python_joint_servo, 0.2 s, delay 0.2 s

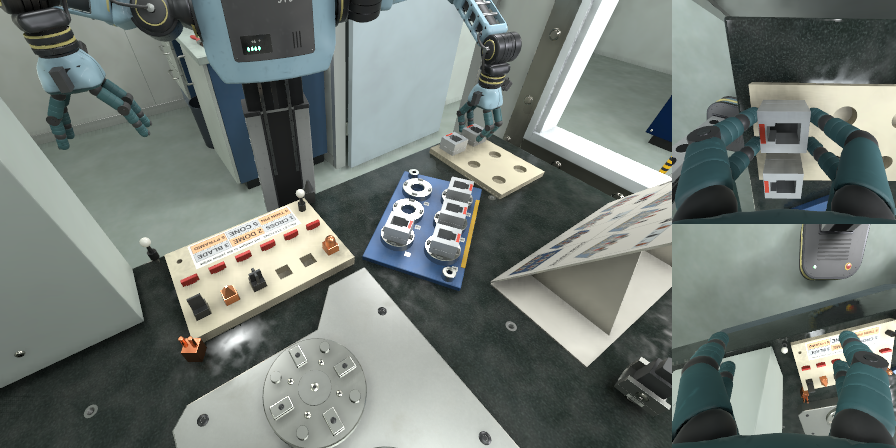R joints 22 109 -8 128 -67 91 124, 333 -350 252, 0 0 -100, 0 100 0, 112, tips 19 -66 131, 19 66 131, -19 66 131, -19 -66 131. L joints 73 115 -97 115 -93 67 16, 261 525 52, 0 0 -100, 96 26 0, 46, tips 19 31 131, 19 -31 131, -19 -31 131, -19 31 131. Torso joints 731. Base. Camera 969 -100 548, -68 19 -71, 29 96 -2
right.servo_j([0.393, 1.895, -0.143, 2.240, -1.171, 1.587, 2.157])
right.gripper.move(0.112)
right.move_thumb(0.019, -0.066, 0.131)
right.move_index(0.019, 0.066, 0.131)
right.move_middle(-0.019, 0.066, 0.131)
right.move_ring(-0.019, -0.066, 0.131)
left.servo_j([1.277, 2.014, -1.689, 2.015, -1.629, 1.171, 0.274])
left.gripper.move(0.046)
left.move_thumb(0.019, 0.031, 0.131)
left.move_index(0.019, -0.031, 0.131)
left.move_middle(-0.019, -0.031, 0.131)
left.move_ring(-0.019, 0.031, 0.131)
torso.move(0.731)
base.move(0.000, 0.000, 0.000)

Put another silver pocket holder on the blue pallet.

right.servo_j([0.397, 1.896, -0.148, 2.241, -1.171, 1.586, 2.156])
left.servo_j([1.287, 2.037, -1.640, 2.033, -1.607, 1.225, 0.266])
left.gripper.move(0.030)
left.move_thumb(0.019, 0.010, 0.125)
left.move_index(0.019, 0.001, 0.120)
left.move_middle(-0.019, 0.001, 0.120)
left.move_ring(-0.019, -0.001, 0.120)
